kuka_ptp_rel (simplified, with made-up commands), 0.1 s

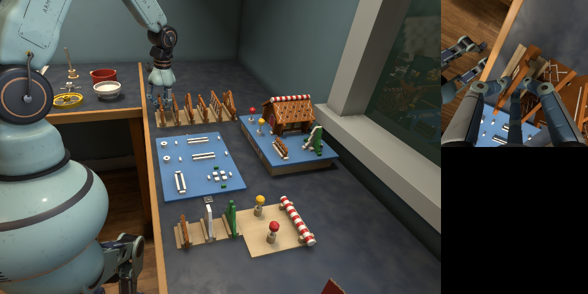R joints 26 25 111 12 40 33, 383 -181 65, -3 8 -100, 38 -92 -8, 4, tips 0 -14 147, 7 5 145, -5 5 146. Torso joints 240. Base. Camera -493 -479 532, 81 6 -58, 11 -99 5

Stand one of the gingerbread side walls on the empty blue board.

PTP_REL {A1 1.69, A2 -2.05, A3 1.32, A4 -0.74, A5 0.57, A6 -3.84}
GRIP(0.0)
SET_index({index_x 1.1, index_y -1.4, index_z 0.5})
SET_middle({middle_x -0.9, middle_y -1.1, middle_z 0.0})
